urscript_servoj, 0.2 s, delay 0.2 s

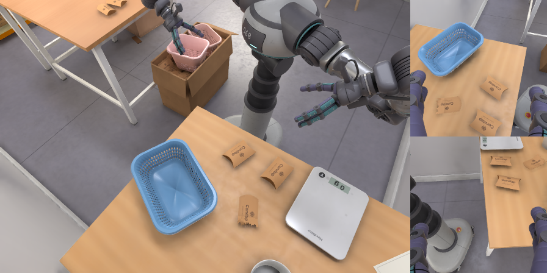R joints 144 19 24 91 25 -72 -24, 313 -46 257, -32 74 -59, 90 43 4, 83, tips 0 -50 96, 8 49 97, -8 49 97. L joints 143 93 89 96 -58 -96 58, 266 348 343, 57 -52 -64, -75 -65 -14, 83, tips 0 50 96, 8 -49 97, -8 -49 97. Torso joints 236. Camera 569 508 699, -24 -47 -85, -86 50 -3
servoj([2.5067, 0.3301, 0.4221, 1.5938, 0.4352, -1.2625, -0.4168]) # right
rq_move(0) # right
set_thumb([0.000, -0.050, 0.096]) # right
set_index([0.008, 0.049, 0.097]) # right
set_middle([-0.008, 0.049, 0.097]) # right
servoj([2.4891, 1.6199, 1.5483, 1.6837, -1.0165, -1.6813, 1.0068]) # left
rq_move(0) # left
set_thumb([0.000, 0.050, 0.096]) # left
set_index([0.008, -0.049, 0.097]) # left
set_middle([-0.008, -0.049, 0.097]) # left
set_torso([0.236])

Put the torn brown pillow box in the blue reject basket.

servoj([2.5140, 0.3279, 0.4240, 1.5845, 0.4367, -1.2726, -0.4062]) # right
servoj([2.4735, 1.6045, 1.5734, 1.6661, -1.0143, -1.6904, 1.0106]) # left
set_torso([0.194])
